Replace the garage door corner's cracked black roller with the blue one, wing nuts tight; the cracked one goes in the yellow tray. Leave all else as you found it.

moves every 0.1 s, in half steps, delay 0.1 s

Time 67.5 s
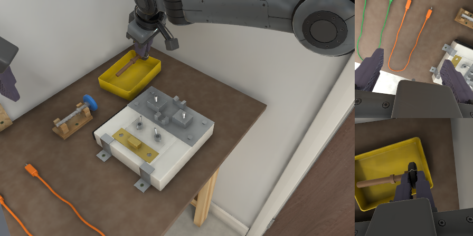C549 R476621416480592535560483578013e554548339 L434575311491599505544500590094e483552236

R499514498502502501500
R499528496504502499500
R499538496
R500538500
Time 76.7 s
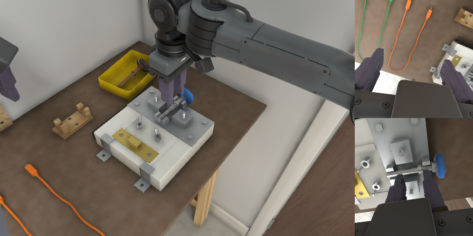C549 R497617365501600501561499579031e570562312 L434575311491599505544500590094e483552236

R441510423
R441514423
R449518433
R464518450
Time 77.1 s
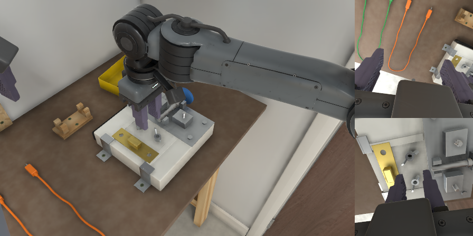C549 R484620348500600501561499579031e566562310 L434575311491599505544500590094e483552236

R479514471
hold
hold
R500500500
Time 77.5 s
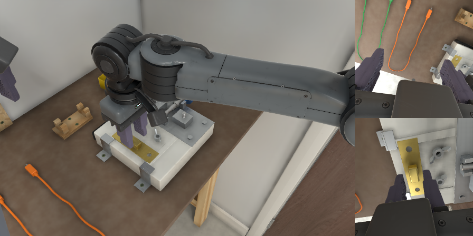C549 R479623340500600501561499579031e563561308 L434575311491599505544500590094e483552236

hold
R500508500
R499522502
R499526502
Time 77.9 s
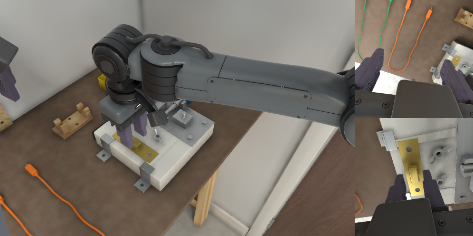C549 R479623340500600500561500579031e563561308 L434575311491599505544500590094e483552236

R500520500
R500512500
hold
hold
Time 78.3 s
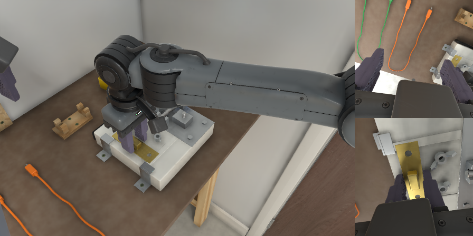C549 R479628341500600500561500579031e562561308 L434575311491599505544500590094e483552236

hold
R500500500500500500470
hold
hold
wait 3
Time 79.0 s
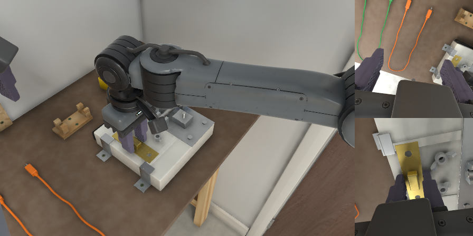C549 R479628341500600500561500579029e562561308 L434575311491599505544500590094e483552236

hold
hold
R500496500
R500486500
R500474500
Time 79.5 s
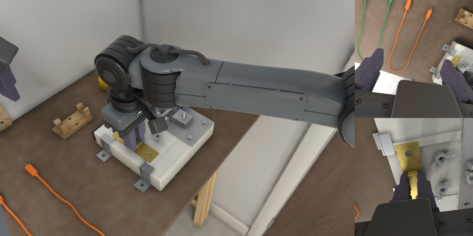C549 R479628341500600500561500579016e562561308 L434575311491599505544500590094e483552236

R500468500
R507466510
R523468529
R540474549
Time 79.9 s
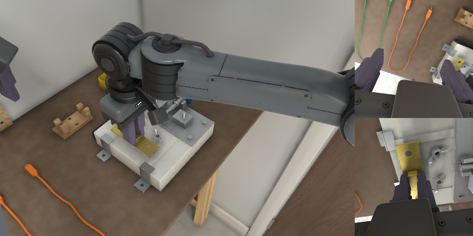C549 R479621341500600500561500579016e563561308 L434575311491599505544500590094e483552236

R549484562
R553492569
R553496569
R547500559
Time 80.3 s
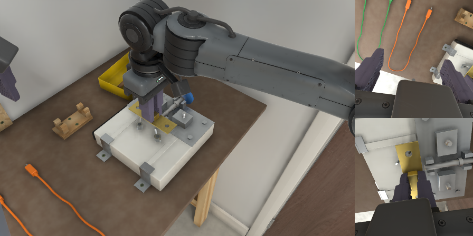C549 R489617354500600500561500579016e568562310 L434575311491599505544500590094e483552236

R533502543500502500500
R518504524
R508502509
hold
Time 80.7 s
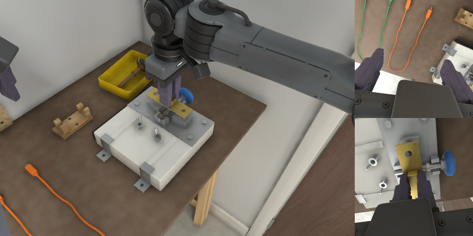C549 R497618364500600500561500579016e570562311 L434575311491599505544500590094e483552236

hold
R498500499
R498502499
R498506499
R498510499
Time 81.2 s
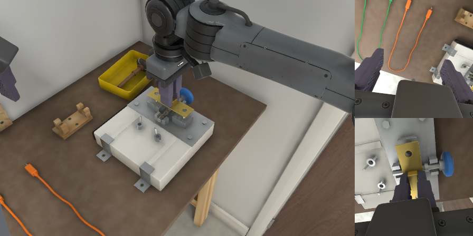C549 R497618364500600500561500579016e570562311 L434575311491599505544500590094e483552236

R498512499
R500512500
R500514500
R500514500
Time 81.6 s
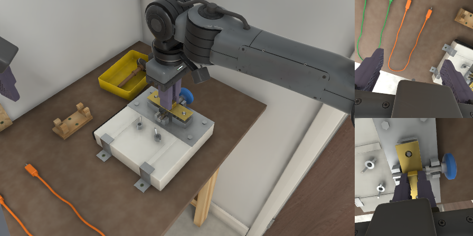C549 R497620364500600500561500579016e570562311 L434575311491599505544500590094e483552236

R499510502
R499506502
hold
hold
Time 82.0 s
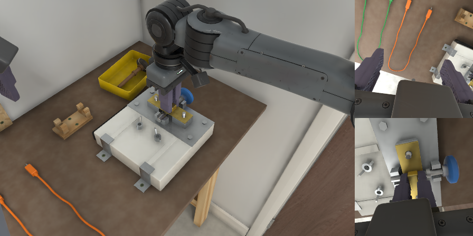C549 R497623364500600500561500579016e570562311 L434575311491599505544500590094e483552236

R501502498500500500511
hold
hold
hold
R500498500
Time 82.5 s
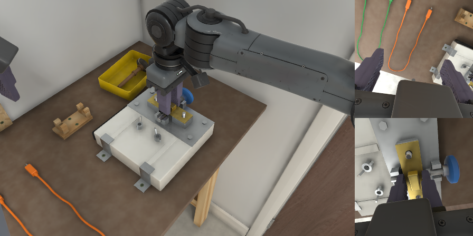C549 R497623364500600500561500579027e570562311 L434575311491599505544500590094e483552236

R499482502
R499468498500502500500
R495470482500514500500
R490482464498528499500
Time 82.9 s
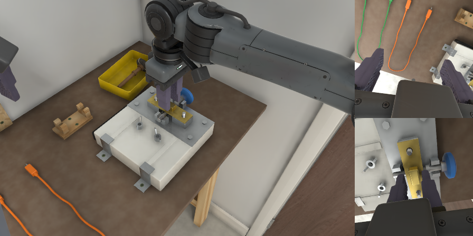C549 R497619364500600500563500578027e570562311 L434575311491599505544500590094e483552236

R485494452498536499500
R483504449500538500500
R485510452500536500500
R486514454500534500500
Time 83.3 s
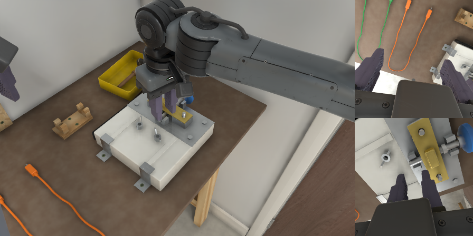C549 R493618353500600500581500558027e572563309 L434575311491599505544500590094e483552236

R486518461500532500500
R490520468500528500500
R494514484500516500500
R499504496
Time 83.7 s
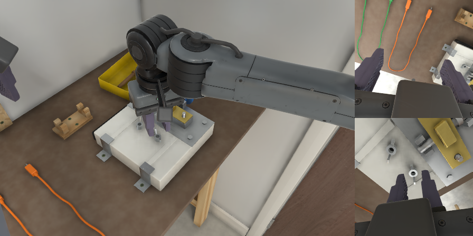C549 R491622345500600500592500538027e572563307 L434575311491599505544500590094e483552236

hold
hold
R500512500
R500522500
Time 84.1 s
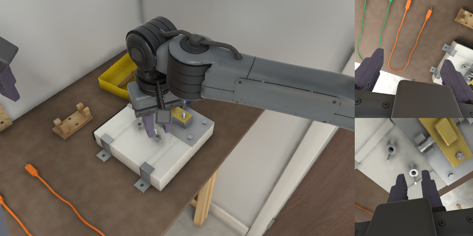C549 R491622345500600500593500538027e572563307 L434575311491599505544500590094e483552236

R500520500
R499514502
R499508502
hold
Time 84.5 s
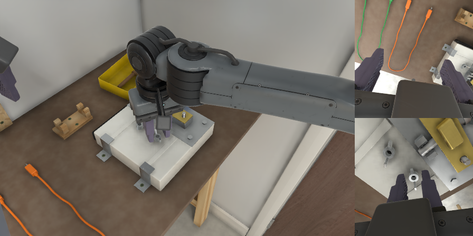C549 R491626345500600500593500538027e571563306 L434575311491599505544500590094e483552236

hold
R501500498500500500474
hold
R500500500
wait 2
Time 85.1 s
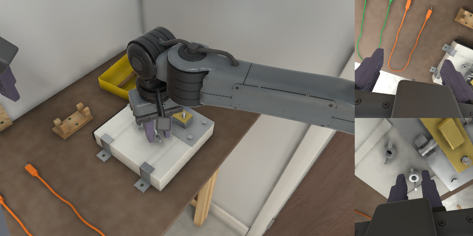C549 R491626345500600500593500538020e571563306 L434575311491599505544500590094e483552236

hold
R500498500
R500488500
R501474502
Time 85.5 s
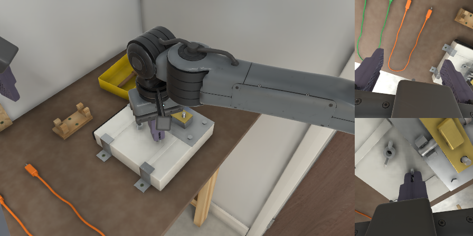C549 R491626345500600500593500538003e571563306 L434575311491599505544500590094e483552236

R515462515
R532456528
R550466542
R558478550
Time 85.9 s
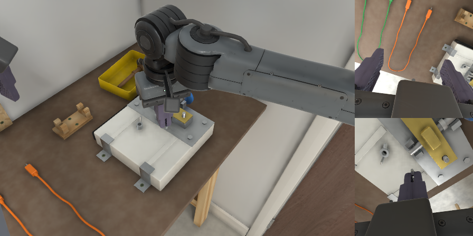C549 R495617349500600500593500538003e574563307 L434575311491599505544500590094e483552236

R550492544
R533500530
R517504513
hold
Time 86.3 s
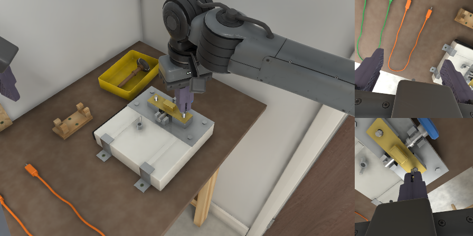C549 R505616358500600500593500538003e579564307 L434575311491599505544500590094e483552236

R499500502
hold
hold
hold
R501504498
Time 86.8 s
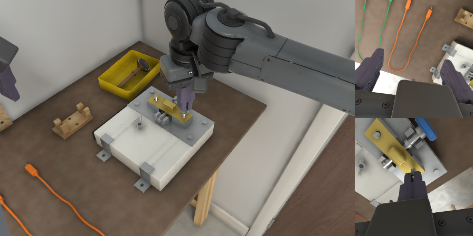C549 R505616358500600500593500538003e579564307 L434575311491599505544500590094e483552236

R501506498
R500510500
R500510500
R500512500
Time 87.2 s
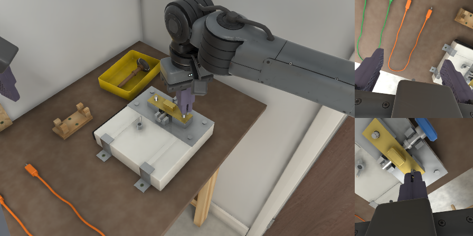C549 R505618358500600500593500538003e579564307 L434575311491599505544500590094e483552236

R500514500500508500500
R500508500500546500500
R500504500500586500500
R500504500500604500500
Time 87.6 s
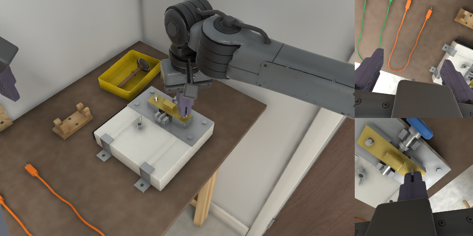C549 R505619358500600500599500515003e579564307 L434575311491599505544500590094e483552236

R502504501500600500500
R502504501500562500500
R502504501500522500500
hold
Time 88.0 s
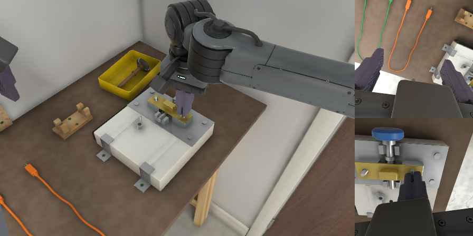C549 R505619358500600500591500459003e578564309 L434575311491599505544500590094e483552236

R502504501500502500500
R502504501500502500537
hold
hold
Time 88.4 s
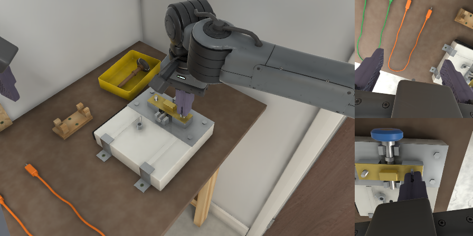C549 R505619358500600500591500458003e578564309 L434575311491599505544500590094e483552236

hold
hold
hold
R501498502500498500500
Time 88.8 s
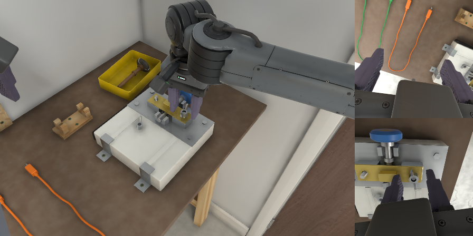C549 R505620358500600500591500458040e578564309 L434575311491599505544500590094e483553236

R510498515500494500500
R523496529500490500500
R536498527500488500500
R546500513500486500500
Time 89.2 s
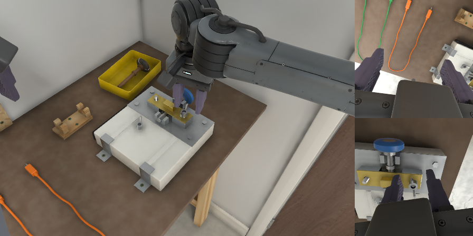C549 R509619362500600500593500463040e578564309 L434575311491599505544500590094e483552236

R545502490500486500500
R534500470500488500500
R510502438500488500500
R482502420500486500500
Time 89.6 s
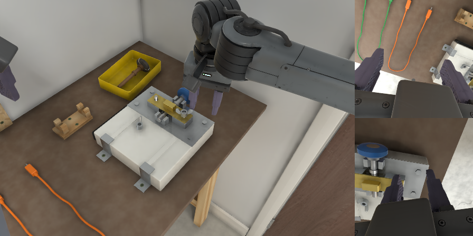C549 R517619359500600500596500472040e585564305 L434575311491599505544500590094e483552236

R450502448500486500500
R435500502500486500500
R454498558500486500500
R490496585500486500500
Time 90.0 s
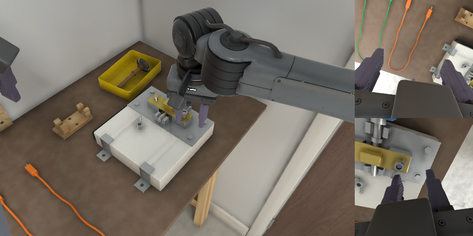C549 R507620352500600500599500483040e584564306 L434575311491599505544500590094e483552236

R525498572500488500500
R542500541500488500500
R547502503500488500500
R543502479500486500500
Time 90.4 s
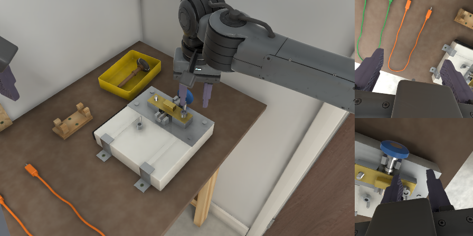C549 R512619364500600500600500493041e580564308 L434575311491599505544500590094e483552236

R526502445500486500500
R501502419500488500500
R464502438500486500500
R438500484500486500500
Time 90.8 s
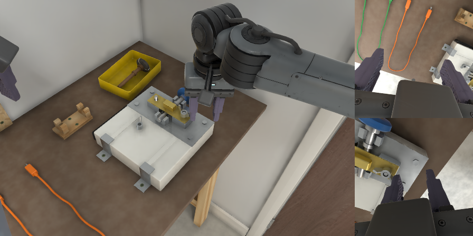C549 R515620352500600500600500503040e588565302 L434575311491600505544500590094e483552236

R444498544500488500500
R468498580500486500500
R503498576499486502500
R530498548499488502500
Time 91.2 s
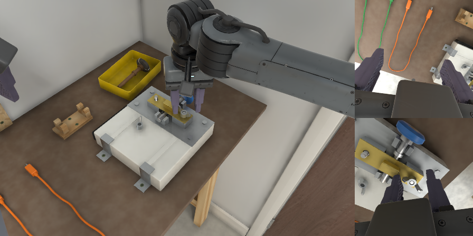C549 R506620362500600500599500513040e579564308 L434575311491599505544500590094e483552236

R546502515500488500500
R548502491501488498500
R541502452501488498500
R521502421500486500500
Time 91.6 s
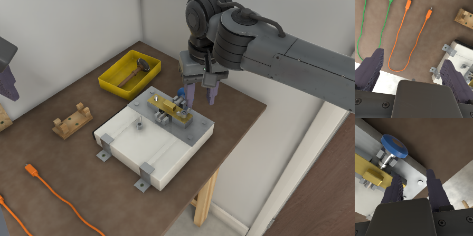C549 R515619364500600500597500522040e581564306 L434575311491599505544500590094e483552236

R481502430500486500500
R442500471500486500500
R435498531500488500500
R450498571499488502500
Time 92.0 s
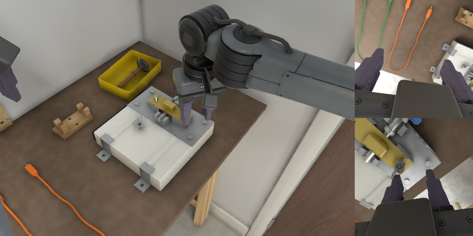C549 R510620354501600500594499533040e586565303 L434575311491599505544500590094e483553236

R487498575499490502500
R518498553500490500500
R540500526500488500500
R549500504500488500500
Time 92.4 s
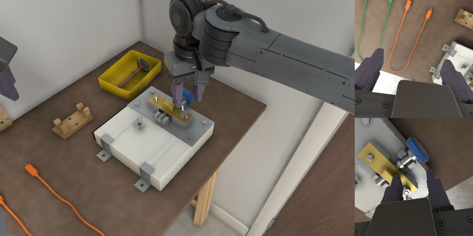C549 R508620367500600500591500541041e576564309 L434575311491599505544500590094e483552236

R549500468500490500500
R541502437500490500500
R515502434500488500500
R485500452500488500500
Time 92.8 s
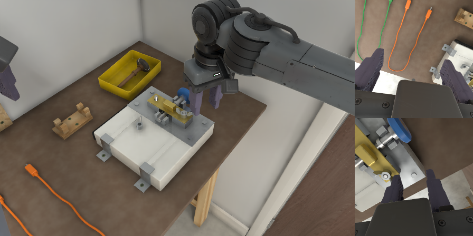C549 R517620359500600499588501548040e585565302 L434575311491600505544500590094e483552236

R459500478500490500500
R452500494500490500500
R460500517
R471498535
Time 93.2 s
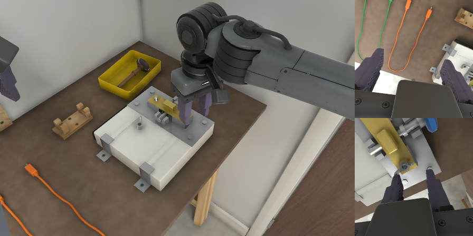C549 R511620354500600500584500554040e584565302 L434575311491599505544500590094e483552236

R481498524
R485498502
R492502491500500500500
hold
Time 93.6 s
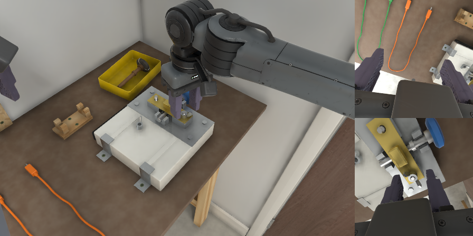C549 R505620358500600500584500555040e579564305 L434575311491599505544500590094e483552236

hold
R502498501
hold
R500500500500500500460
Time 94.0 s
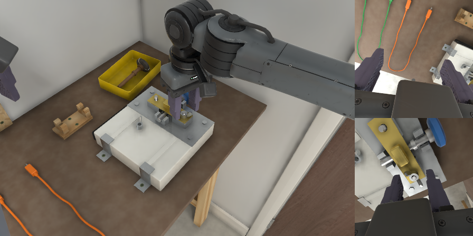C549 R505620358500600500584500555040e579564305 L434575311491599505544500590094e483552236

hold
R500500500
hold
hold
hold
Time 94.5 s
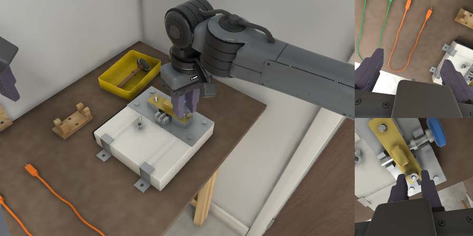C549 R505620358500600500584500555018e579564305 L434575311491599505544500590094e483552236

hold
hold
R500500500500508500500
R500500500500546500500
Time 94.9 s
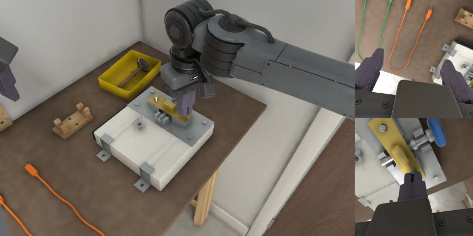C549 R505620358500600500584500555003e579564305 L434575311491599505544500590094e483552236

R500500500500586500500
R500500500500604500500
R502500501498600499500
R502500501498566499500
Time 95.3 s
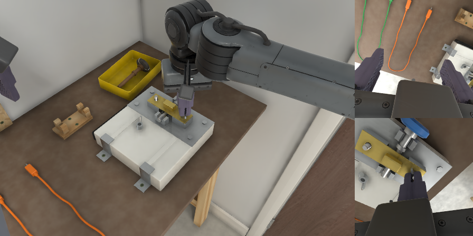C549 R505620358500600500599500515003e579564307 L434575311491599505544500590094e483552236

hold
R502500501500510500500
hold
hold
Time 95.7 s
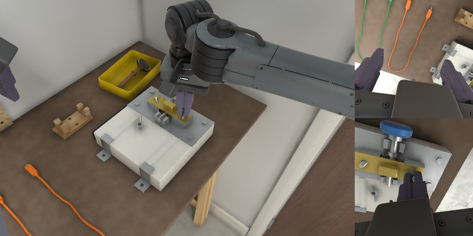C549 R505620358500600500598500479005e578564308 L434575311491599505544500590094e483552236

R502500501500506500522
hold
hold
hold
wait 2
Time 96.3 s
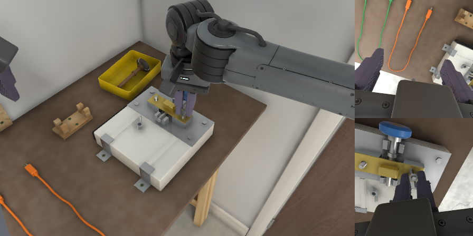C549 R506620358500600500597500477021e578564308 L434575311491599505544500590094e483552236

R498498499
R500490500
R494482500
R464484496500496500500
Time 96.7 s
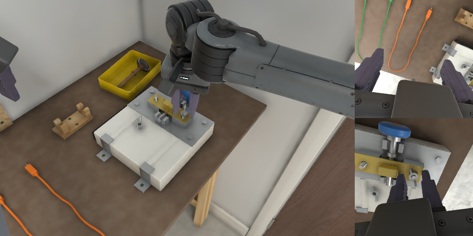C549 R505619358500600500597500476027e579564308 L434575311491599505544500590094e483552236

R431490488500492500500
R409504484500488500500
R404516485500488500500
R422524488500490500500
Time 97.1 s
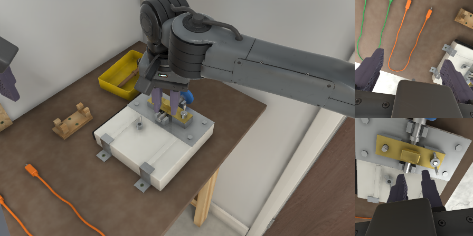C549 R495617356500600500598500480027e569562312 L434575311491599505544500590094e483552236

R446524491500494500500
R474516495
hold
hold
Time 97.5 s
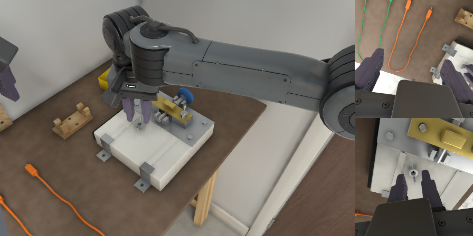C549 R480622354501600500599499486027e557559312 L434575311491599505544500590094e483552236

hold
hold
hold
R500512500
R501522498
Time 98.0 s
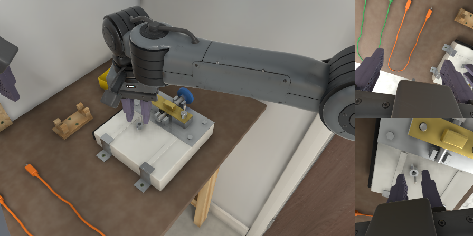C549 R480622354500600500599500486027e557559312 L434575311491599505544500590094e483552236

R501520498
R500514500
hold
R500502500
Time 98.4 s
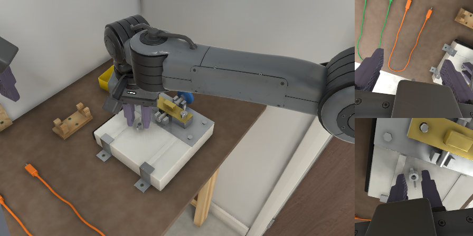C549 R480626354500600500599500486027e556559310 L434575311491599505544500590094e483552236

hold
hold
R500500500500500500474
hold
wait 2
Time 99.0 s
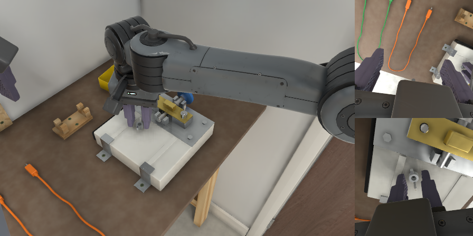C549 R480626354500600500599500486020e556559310 L434575311491599505544500590094e483552236

hold
hold
R500492500
R500480500
